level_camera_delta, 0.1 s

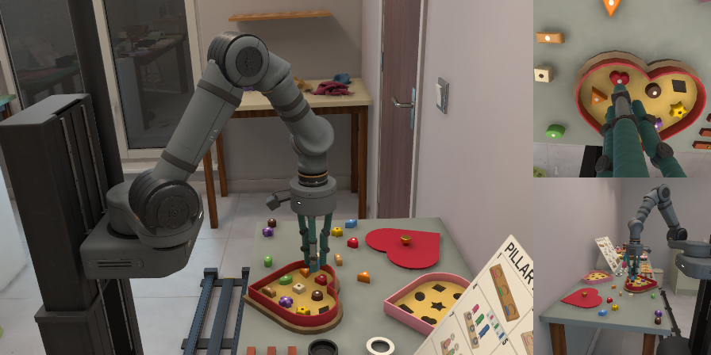R 73 620 994, 0 100 0, 75 0 -66, 24. Base. Camera 696, -2 38 92, 100 6 0

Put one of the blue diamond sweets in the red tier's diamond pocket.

R505503446500487500497 B500500500
